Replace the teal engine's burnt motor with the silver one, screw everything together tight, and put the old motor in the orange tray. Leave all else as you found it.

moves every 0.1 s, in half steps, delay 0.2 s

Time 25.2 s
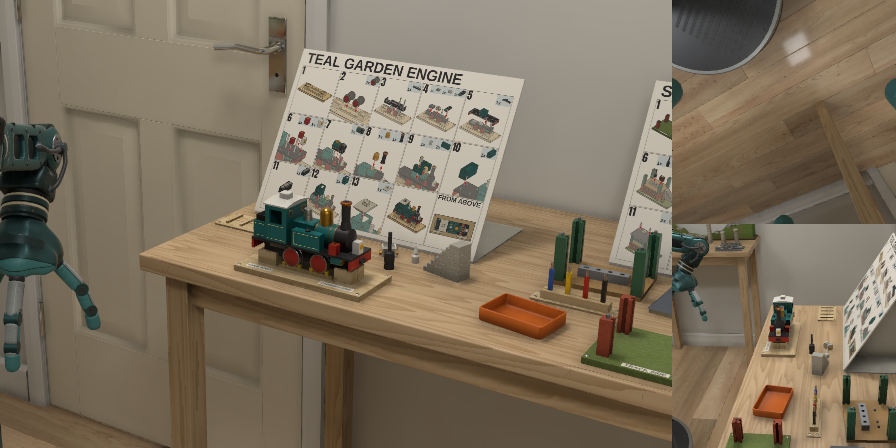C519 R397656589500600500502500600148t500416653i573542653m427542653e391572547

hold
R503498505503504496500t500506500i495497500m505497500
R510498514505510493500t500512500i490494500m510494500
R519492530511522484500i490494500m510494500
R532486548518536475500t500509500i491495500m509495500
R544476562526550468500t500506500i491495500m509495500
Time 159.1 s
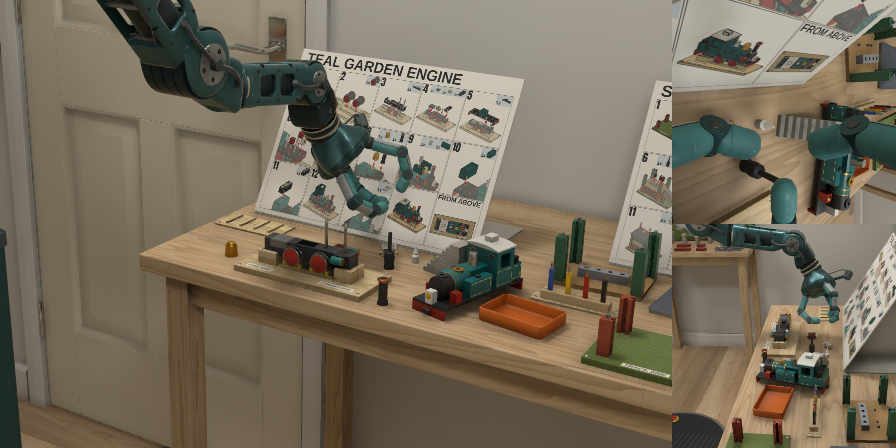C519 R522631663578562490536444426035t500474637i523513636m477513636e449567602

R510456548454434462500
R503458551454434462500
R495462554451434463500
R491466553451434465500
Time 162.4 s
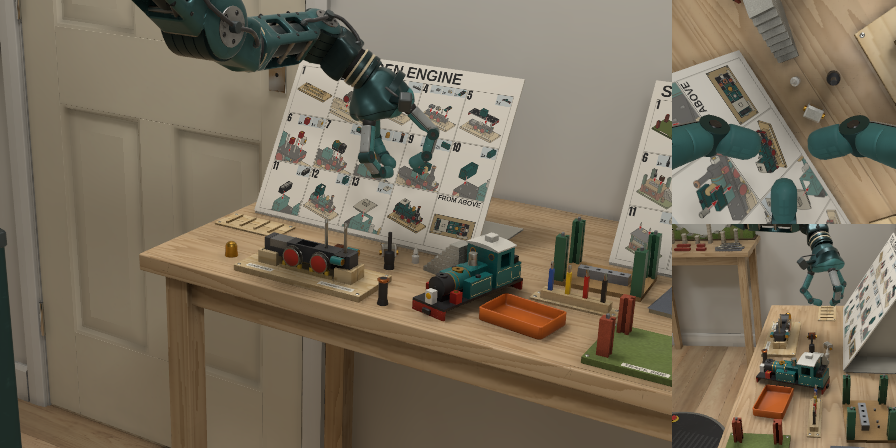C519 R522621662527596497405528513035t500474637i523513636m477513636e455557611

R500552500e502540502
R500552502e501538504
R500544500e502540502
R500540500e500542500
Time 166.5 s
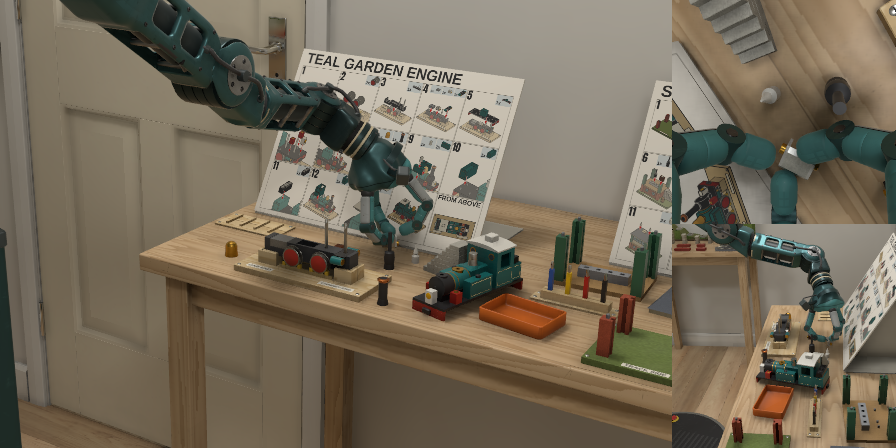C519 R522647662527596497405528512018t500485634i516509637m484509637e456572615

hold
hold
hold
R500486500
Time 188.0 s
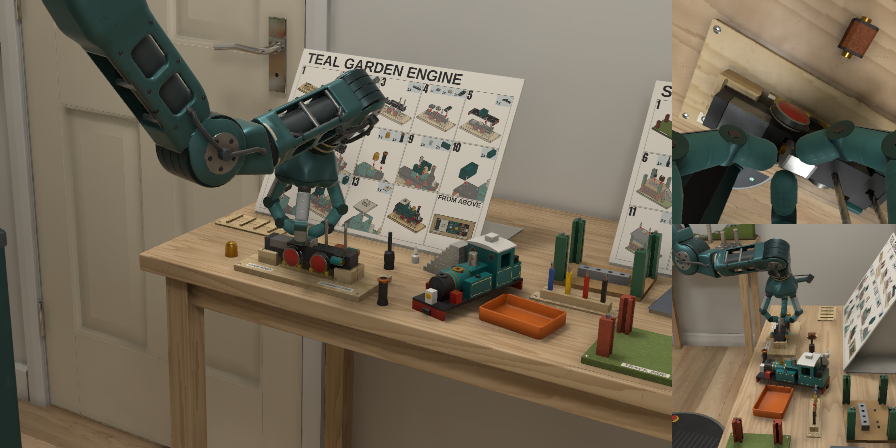C519 R485642643494600501584505446017t500486633i516509636m483510637e455592589

hold
R500504500498500500500
hold
hold
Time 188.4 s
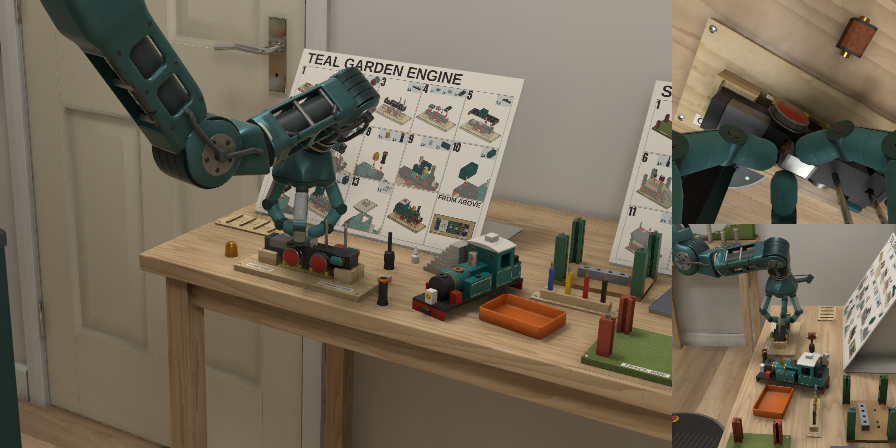C519 R485642643497600500584503446018t500486633i516509636m483510637e454592589

R500500500
hold
hold
hold
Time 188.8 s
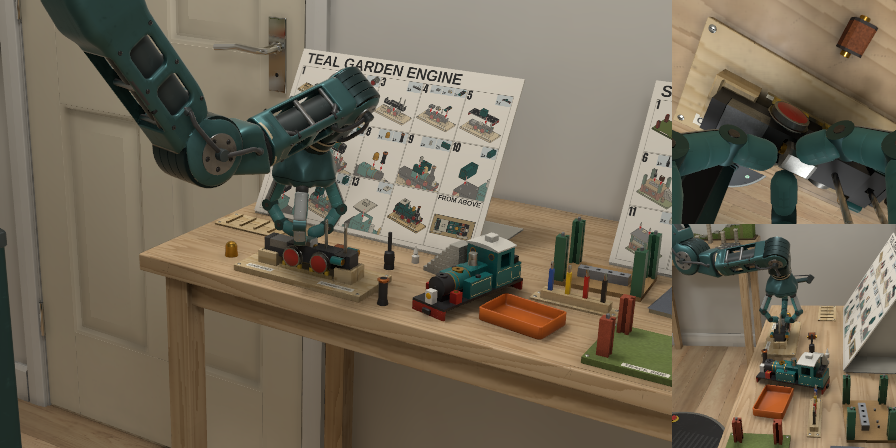C519 R485642643497600499584502446018t500486633i516509636m483510637e454592589

hold
Rt500499501i495497497m506497496
Rt500495502i500500499m501499498
Rt500492503i504502500m497502500
Rt500492502i505503500m496502500
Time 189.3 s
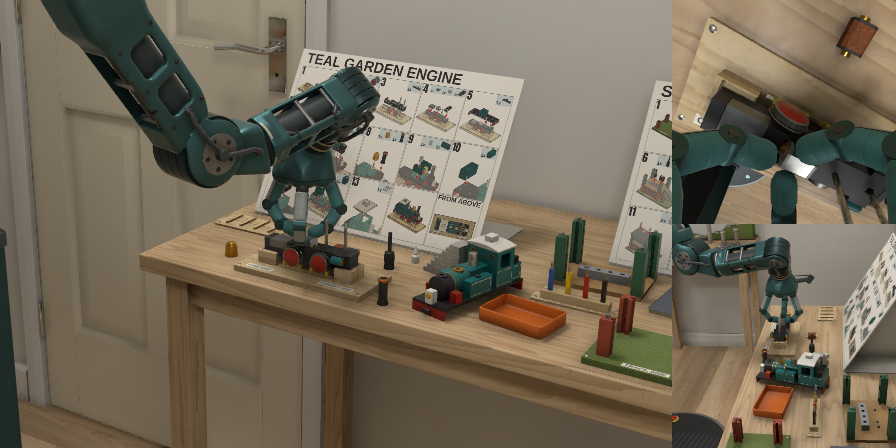C519 R485642643496600500584503446018t500484634i516509636m483510637e454592589

hold
hold
hold
hold
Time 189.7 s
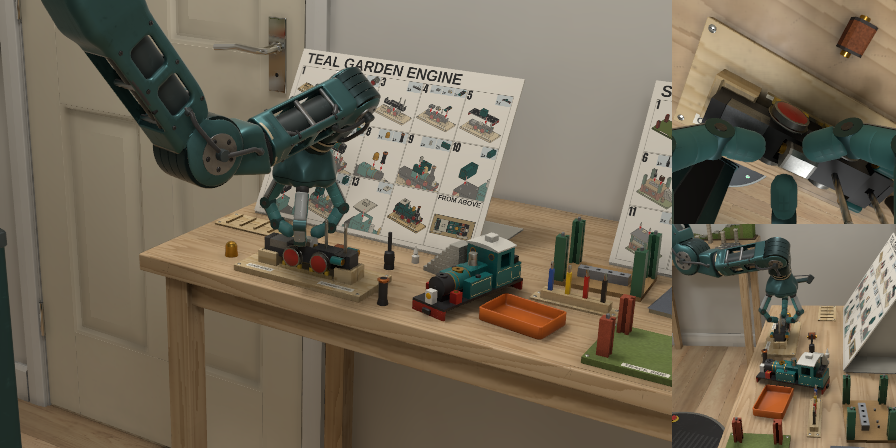C519 R485642643496600500584503446030t500477636i521512636m480512637e454592589

hold
R500484500i499500500
R502466498500504500500
R512456492500516500500
R523460484500532500500
R537466476500552498500
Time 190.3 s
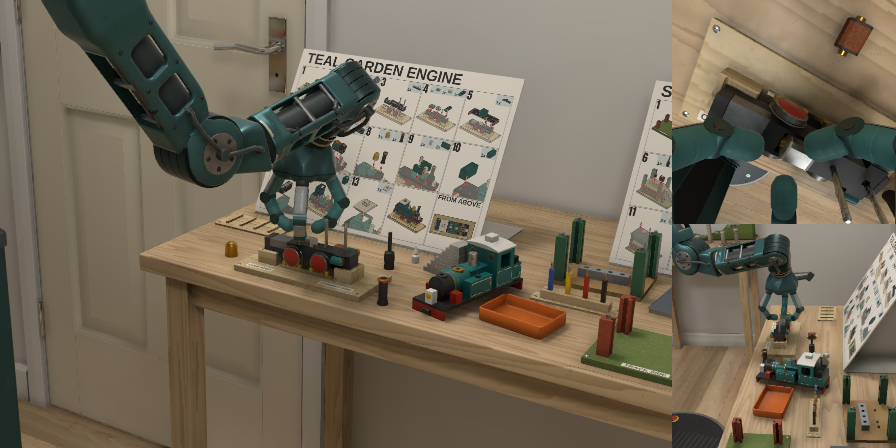C519 R486638643496600500583503444030t500476636i520512636m480512637e455592589

R550472470500568498500
R559476465498578500500
R567478465498582500500
R579482467498582498500
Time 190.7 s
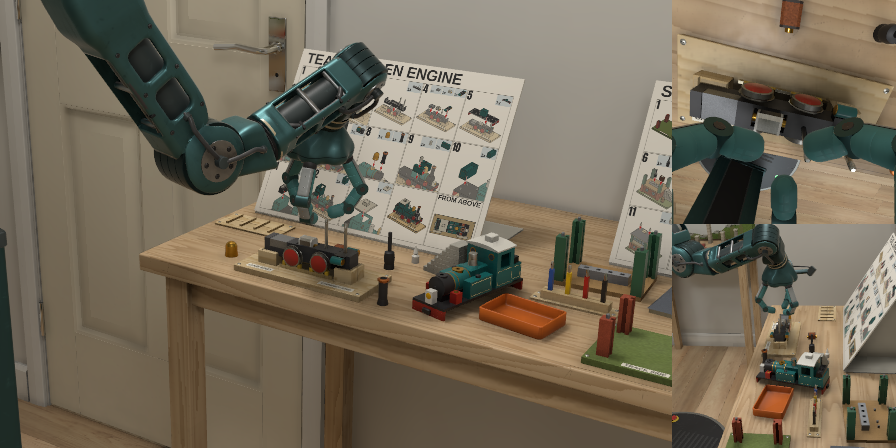C519 R494631638497600501555502416030t500476636i520512636m480512637e455593583

R588486470498580498500
R600490472498578498500
R608496474498576498500
R614498475498572498500
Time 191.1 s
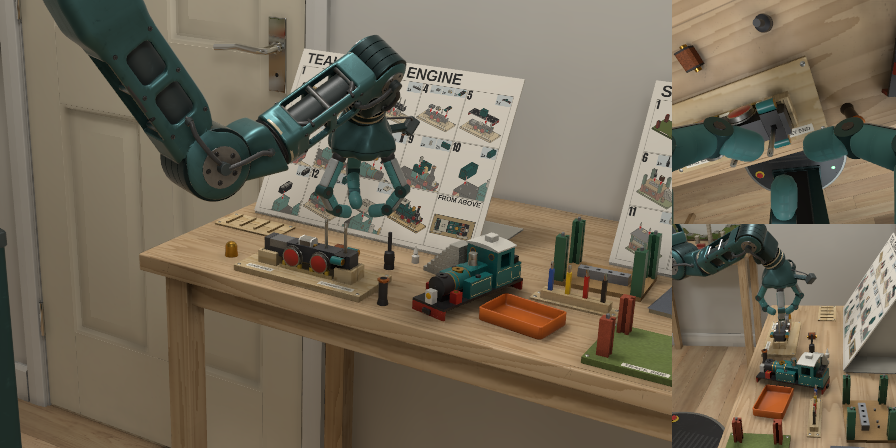C519 R511628631498600501500501400030t500476636i520512636m480512637e460592581

R614500477498570498500
R609500478498566498500
R599500480498560498500
R577500487499546496500
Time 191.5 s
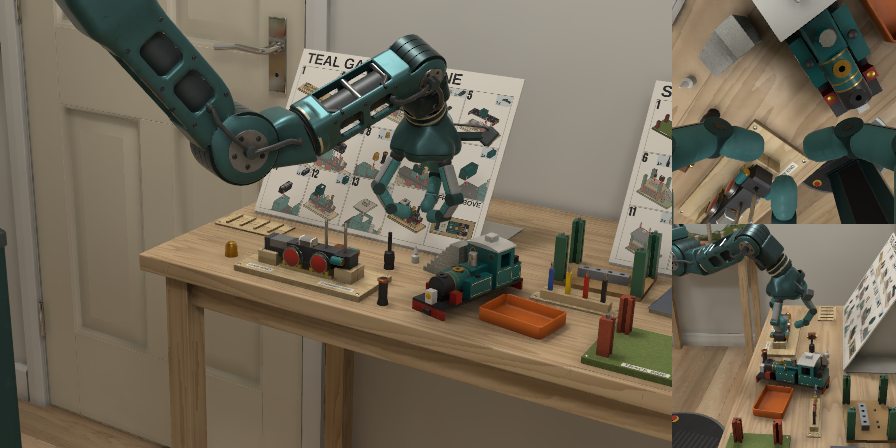C519 R534627626498600501450500413030t500476636i520512636m480512637e470585582

R552500491499530496500
R525500494498516498500
hold
hold
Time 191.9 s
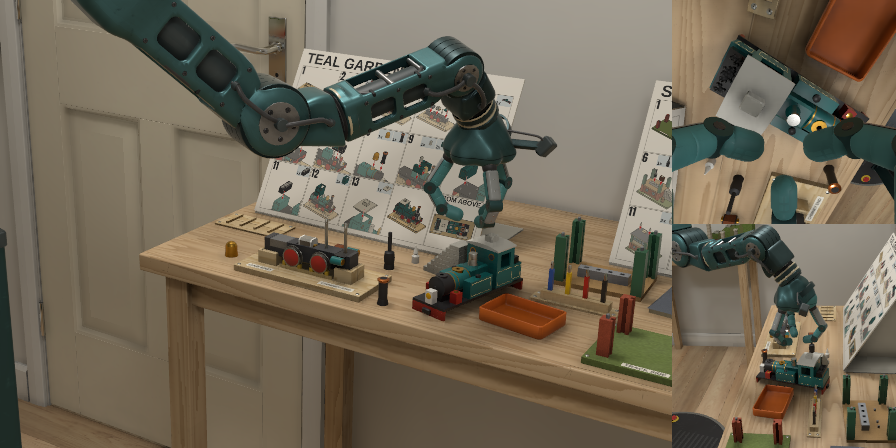C519 R548627624500600501427500431030t500476636i520512636m480512637e477579583

hold
R500500502t500500501i500500501
Rt500493507i506504507m494503506
Rt500479515i522513516m478513516
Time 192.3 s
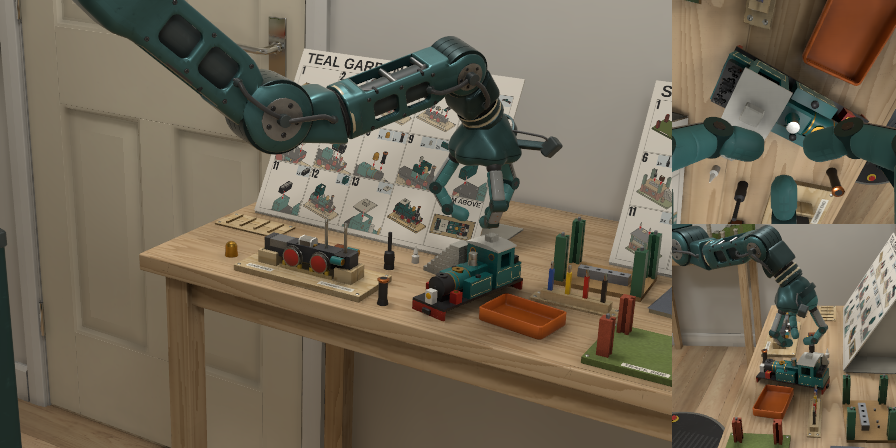C519 R548627624500600500426500432030t500476636i520512636m480512637e476579584

Rt500457517i538522517m462522517
Rt500452510i545526509m455526509
Rt500461502i531518502m469518502
Rt500478498i519511498m481511498
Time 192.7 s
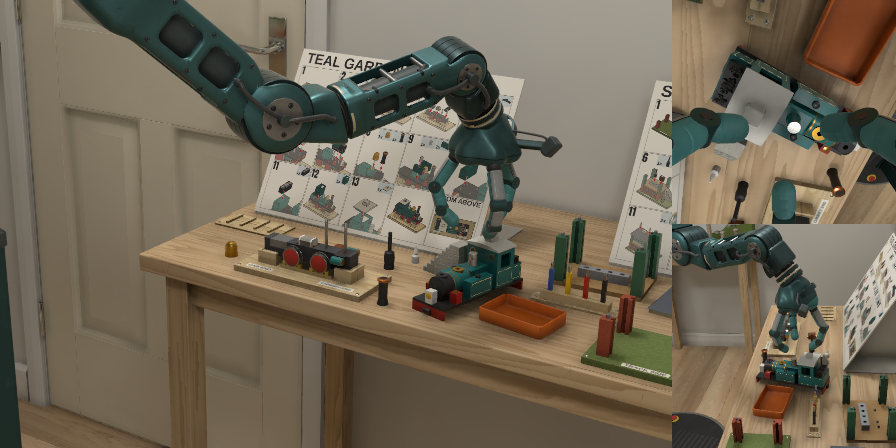C519 R548627624500600500427500432090t500447654i547527654m453527654e476579584

hold
Rt500497499
R500502500
R502518500
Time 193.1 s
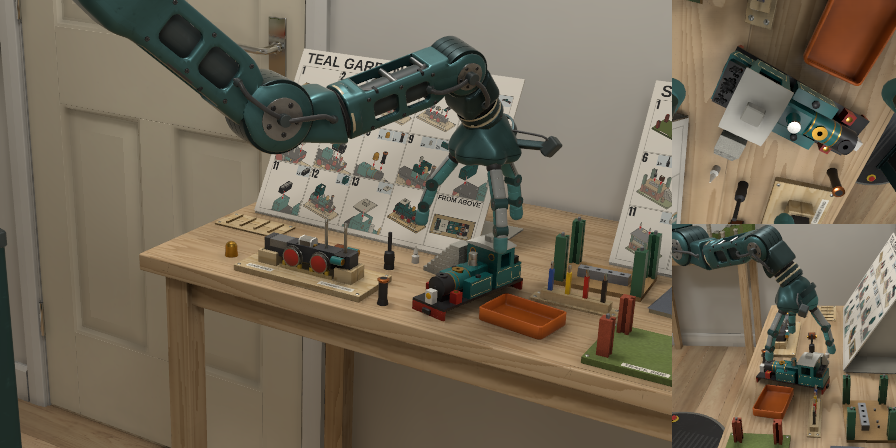C519 R548627624500600500427500432148t500416653i573542653m427542653e476579584

R502538500
R502562500
R500576500
R500568500
